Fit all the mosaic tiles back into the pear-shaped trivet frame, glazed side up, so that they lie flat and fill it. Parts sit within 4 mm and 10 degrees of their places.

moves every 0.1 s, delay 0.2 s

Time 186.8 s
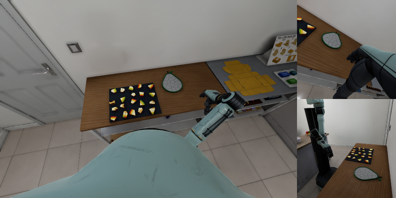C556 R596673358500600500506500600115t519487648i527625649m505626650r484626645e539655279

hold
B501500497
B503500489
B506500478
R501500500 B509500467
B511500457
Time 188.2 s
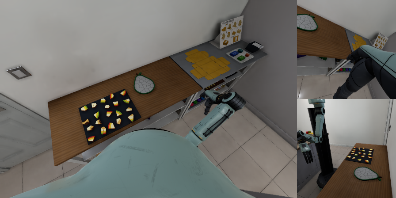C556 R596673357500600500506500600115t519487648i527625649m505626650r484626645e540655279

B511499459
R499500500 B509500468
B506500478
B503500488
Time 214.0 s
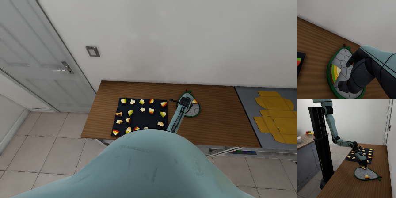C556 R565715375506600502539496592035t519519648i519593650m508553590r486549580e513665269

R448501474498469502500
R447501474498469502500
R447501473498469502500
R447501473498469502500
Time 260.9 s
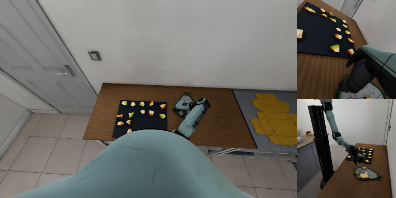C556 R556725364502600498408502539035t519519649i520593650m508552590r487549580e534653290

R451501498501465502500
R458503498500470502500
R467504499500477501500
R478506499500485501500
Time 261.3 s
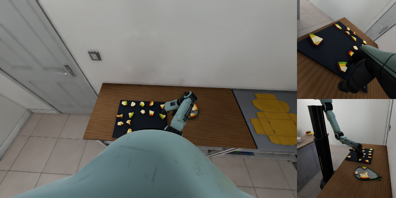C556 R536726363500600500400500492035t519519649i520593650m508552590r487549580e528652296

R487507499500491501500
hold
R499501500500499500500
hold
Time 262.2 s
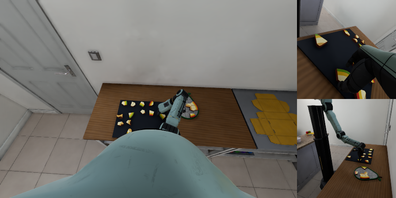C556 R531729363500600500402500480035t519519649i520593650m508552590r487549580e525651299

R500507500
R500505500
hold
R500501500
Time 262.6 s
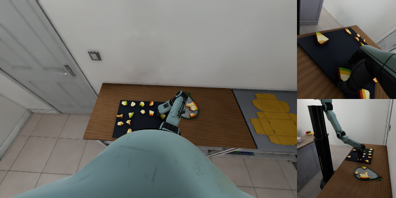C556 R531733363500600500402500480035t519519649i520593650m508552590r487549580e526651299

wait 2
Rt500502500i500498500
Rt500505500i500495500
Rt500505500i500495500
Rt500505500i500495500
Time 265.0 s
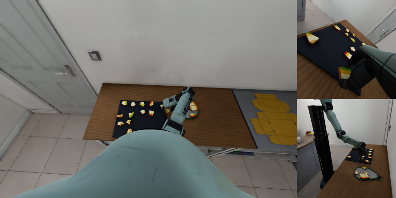C556 R546719375500600500401500513024t519526649i520585650m508553577r487551568e534645304

R542458536501528500500
R542457536501528499500
R541460536500528499500
R541464537500528500500
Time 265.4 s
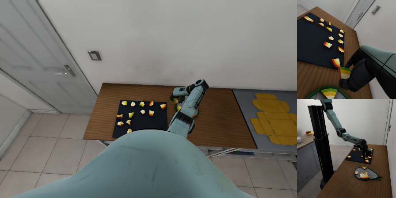C556 R562703390499600500413500549025t519526649i520585650m508554576r487552568e544635310

R541470536501527499500
R535480531501523499500
R527489524501519499500
R518495516501513499500
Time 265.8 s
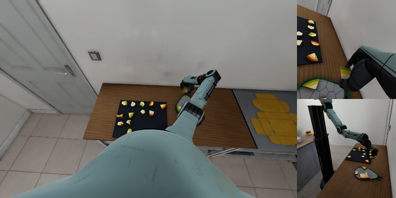C556 R580689405499600499440500580025t519526649i520585650m508554576r487552568e552622317

R510498509501507499500
R504500504500503499500
R501501501500501499500
hold
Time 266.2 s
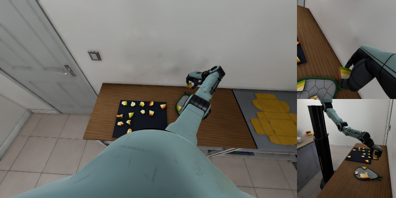C556 R587686412499600500454500589025t519526649i520585650m508554576r487552568e555617319

hold
hold
R500503500e500504500
R500509500e500509500
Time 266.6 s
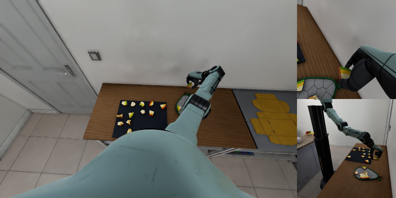C556 R587687412500600500454500589025t519526649i520585650m508554576r487552568e554617319

R500515500e500515500
R500519500e500520500
R500524500e500522500
R499528500e500521501
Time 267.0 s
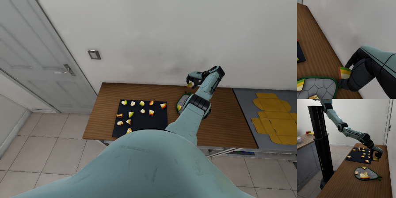C556 R587687412500600500454500589025t519526649i520585650m508554576r487552568e554619319

R499525500e500520500
R500521500e500520500
R501519500e500520500
R500520500e500521500
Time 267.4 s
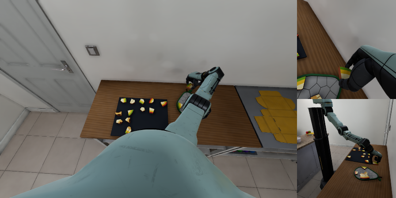C556 R587689412500600500454500589025t519526649i520585650m508554576r487552568e554617319

R500520500e500521500
R500520500e500521500
R500519500e500521500
R500519500e500521500
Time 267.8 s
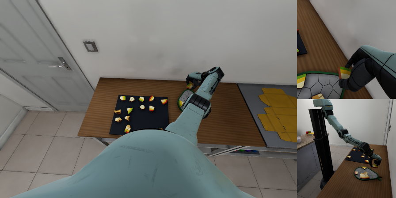C556 R587689412500600500454500589025t519526649i520585650m508554576r487552568e555618319

R500520500e500521500
R500520500e500522500
R500521500e500522500
R500520500e500522499
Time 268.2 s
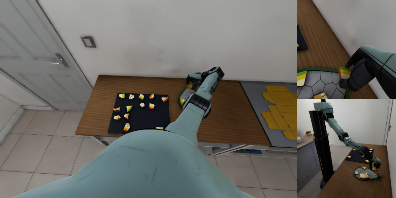C556 R587688412500600500454500589025t519526649i520585650m508554576r487552568e555618319

R500515500e499523499
R500509500e499517499
hold
hold
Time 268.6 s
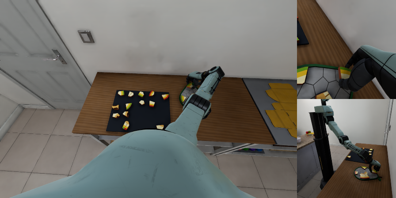C556 R587687412500600500454500589025t519526649i520585650m508554576r487552568e554618319

hold
hold
R499501500
R499503500
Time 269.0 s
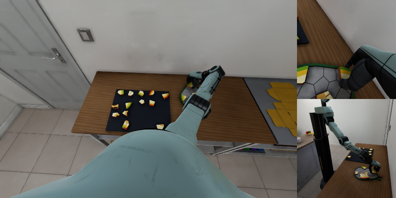C556 R587686412500600500454500589025t519526649i520585650m508554576r487552568e554617319

R499504499500499500500
R500505499501499500500
R500507499503500501500
R500508499504500502500
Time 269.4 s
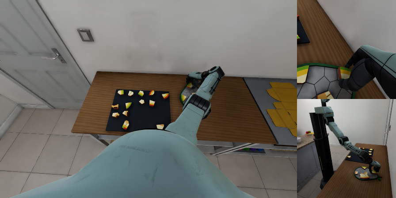C556 R587688412500600501454500589025t519526649i520585650m508554576r487552568e555617319

R500506499504500502500
R500503500503500502500
R499501501502500501500
hold
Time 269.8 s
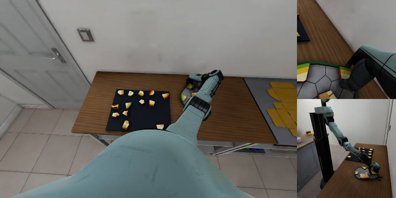C556 R586691412497600506454493588025t519526649i520585650m508554576r487552568e555619317

hold
hold
R499500500t501510498i501490498
R499500500500499500500t500504500i500497500
Rt500499500i500501500
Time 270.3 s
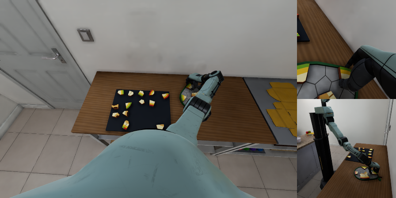C556 R586691412497600506454493588025t520525649i520585650m508554576r487552568e555619317

hold
Rt500499500
R500499500t500499500i500501500
R500497500t500497500i500503500
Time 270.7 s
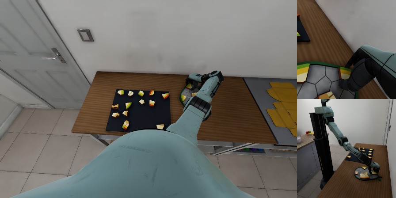C556 R586691412497600506453493588028t519524649i520587650m508554576r487552568e555619317

R500493500t500496500i500505500m500499504r500499503
R499489499t500497500m500498508r500499506
R498486497t500499500i500502500m500498509r500499506
R493487491m500500507r500499506
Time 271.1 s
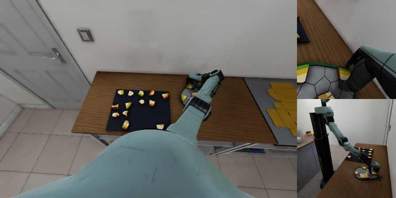C556 R586687412497600507453493588032t519520649i520591650m508552582r487551572e555620317

R489489485m500501505r500499505
R484494479499499500500m500501504r500498505
R481497475
R479500472499499500500
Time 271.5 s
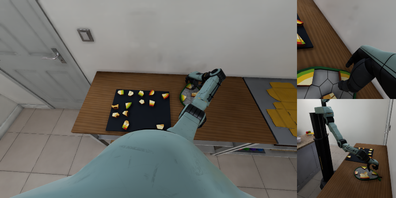C556 R582683406497600506453493588033t519520649i520592650m508553588r487549578e550631310

R476501469499499500500
R473501465499499500500
R471501462
R468501458498498500500
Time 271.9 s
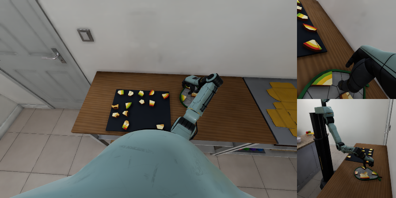C556 R570683390498600506452494587033t519520649i520592650m508553589r487548579e540646298

R466501455
R464501453498498501500
R463501451498498501500
R462501450498498500500
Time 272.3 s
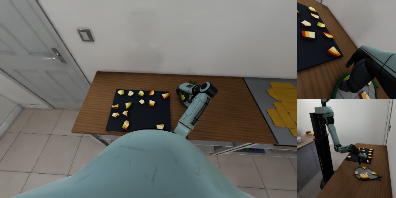C556 R557683373499600505450495587033t519520649i520592650m508553589r487548579e529658283

R461501449
R461501449497499500500
R462501450497498500500
R462502450
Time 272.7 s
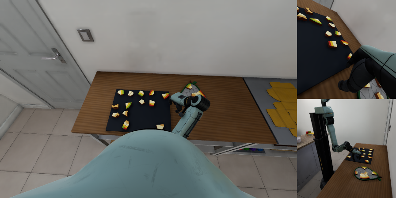C556 R541682351500600503449497586033t519520649i520592650m508553589r487548579e514665265

R462502450498498501500
R467503457
R475505466498499500500
R483507478
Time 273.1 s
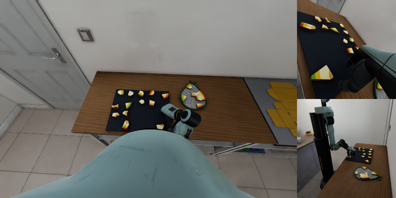C556 R524683328500600502447499585033t519520649i520592650m508553589r487548579e500668247

R489508487
R495505494499499501500
R499502498
hold
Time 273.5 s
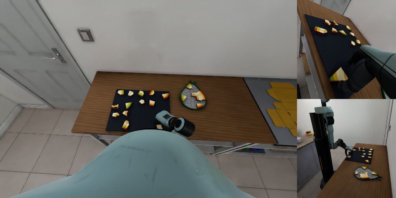C556 R520686323500600500446500584033t519520649i520592650m508553589r487548579e494667239

hold
R500504500
R500508500
R500509499
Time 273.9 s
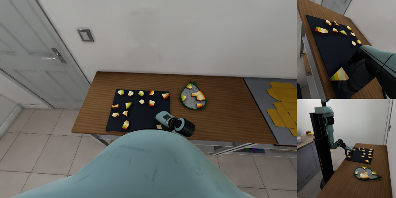C556 R520686323500600500446500584033t519520649i520592650m508553589r487548579e494667239

R500509500
R500508500
R500506500
hold
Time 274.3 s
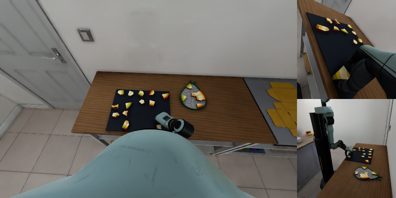C556 R520691322500600500446500584033t519520649i520592650m508553589r487548579e493667237

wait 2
Rt500504500i500497500
Rt500506500i500495500
Ri500495500
Rt500505500i500495500
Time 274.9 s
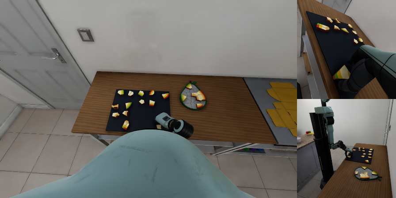C556 R520691323500600500446500584028t519523649i520589650m508553589r487548579e493667237

Rt500505500i500495500
Rt500500499i500499500
Rt500504499i500496499m500500499
Rt501508498i501492498m500500496r500500497
Rt501512498i501489498r500500496
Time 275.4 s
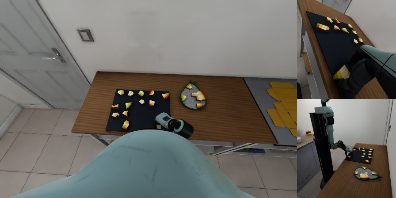C556 R520691323500600500446500584024t519526649i520586650m508553589r487548579e493667237

Rt501512498i502489498m500500496
R500498500m500500496r500500497
R500496500t500508499i501492499m500500496r500500497
R500491501m500500496r500500497
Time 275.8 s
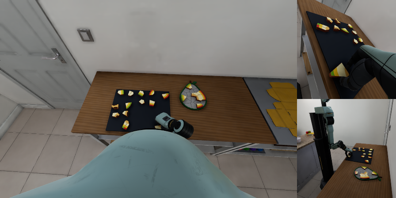C556 R520691323500600500446500584010t520536647i521577648m508553584r487548576e493667237

R501486501500501500500t500505499i500495499m500500496r500501497
R505485505500503500500i500497500m500500496r500501497
R512487511500505500500t500504499i500496499r500501497
R519490518500508500500t499495503i499506503m499500511r500499509
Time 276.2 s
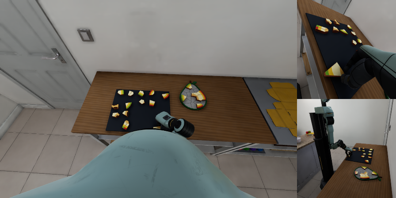C556 R521686323500600500447500585000t520543646i522570647m509553579r487549572e495667240

R515496514500507500500t499496503i499504503
Rt499498502i499502502
R500500500500500500500t500504500i500496500
Rt500505500i501494500
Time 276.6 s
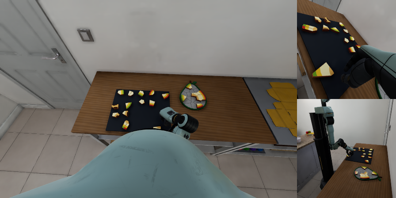C556 R526683328500600500455500589004t519540649i521573650m508552588r487548579e498667244

Rt500505500i501495500
Rt500504500i501495500
Rt500498500i500503500
R496499497t500493500i499507500
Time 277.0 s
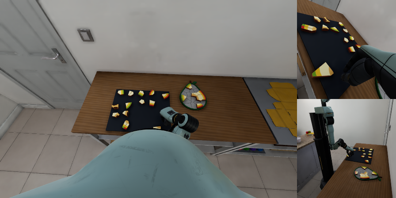C556 R527683329500600500455500589000t519546649i522567650m508553589r487548580e499667245

R491499495500501500500t500489500i498511500
R489499495t500488500i498511500
R490499495500501500500t500488500i498511500
R495499497t500489500i499511500
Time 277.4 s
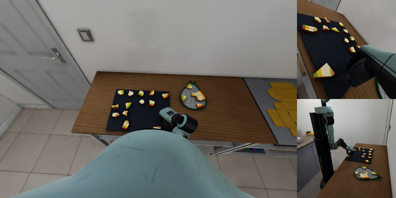C556 R524683327500600500455500589010t519536649i521576650m508553589r487548580e497667242

Rt500489500i499511500
Rt500489500i500512499
Rt500489500i500511499
Rt500490500i500510500
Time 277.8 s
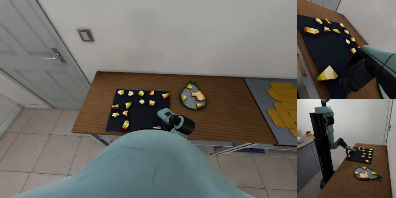C556 R522683326500600500456500590031t519522649i520590650m508553589r487548580e496667241

R499500500
R500500502 B499500500
R500500504 B496500500
R500500505 B494500500
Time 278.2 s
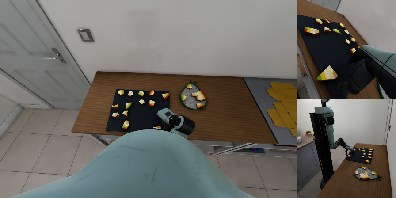C556 R522683326500600500456500590045t519513649i520600650m508553589r487548580e496667241

R500500506 B493500500
R501500509 B491500500
R501500511 B489500500
R501499512 B488500499
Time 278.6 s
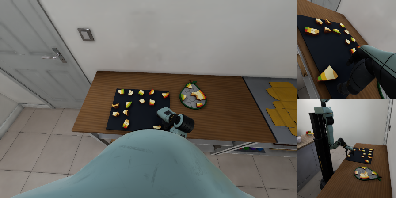C556 R522683330500600500456500590045t519512649i520600650m508553589r487548580e498667243

R501499513 B487500499
R502500514 B486500500
R501500515 B485500500
R500500516 B484500500
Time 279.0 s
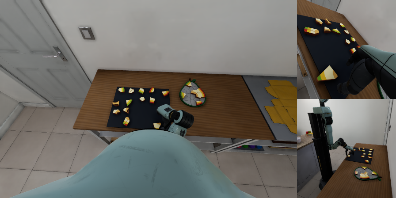C556 R523683335500600500456500590045t519512649i520600650m508553589r487548580e501668247

R501500516 B484500500
R501499515 B484500500
R501499515 B485500499
R501500515 B485500499
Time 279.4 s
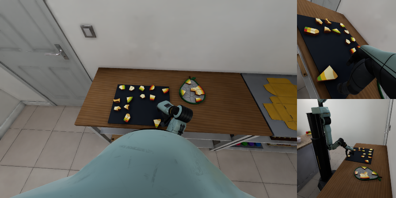C556 R523683342500600500456500590045t519512649i520600650m508553589r487548580e504667252

R501500514 B486500500
R501500513 B486500500
R501500512 B488500500
R501500511 B489500500
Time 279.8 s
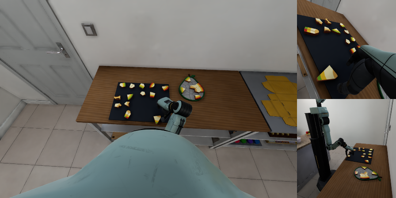C556 R523683348500600500456500590045t519512649i520600650m508553589r487548580e506667257

R501500509 B491500500
R500500507 B493500500
R500500505 B495500500
R500500504 B496500501
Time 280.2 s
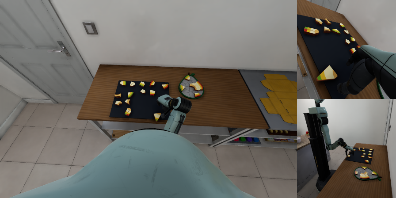C556 R524683352500600500456500590045t519512649i520600650m508553589r487548580e508667260

hold
hold
hold
R497500497500504500500
